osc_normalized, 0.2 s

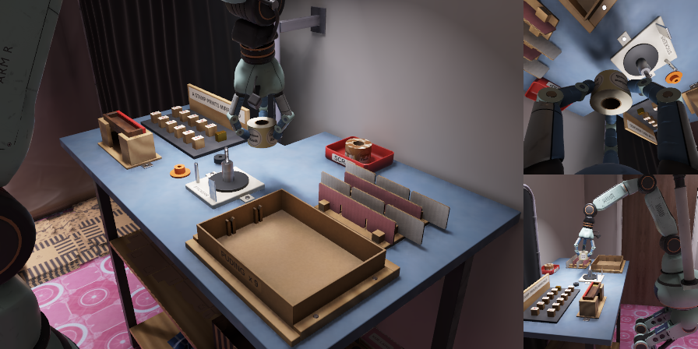R 475 119 139, 15 17 -97, -32 94 11, 52, tips 0 -34 146, 30 17 146, -29 17 146. Base. Camera -21 -557 481, 52 71 -47, 80 -60 -3

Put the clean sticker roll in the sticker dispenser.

[-0.181, 0.189, 0.007, 0.020, -0.014, 0.182, 0.48, 0.000, 0.000, 0.000, 0.000, 0.000, 0.000, 0.000, 0.000, 0.000, 0.000, 0.000, 0.000]
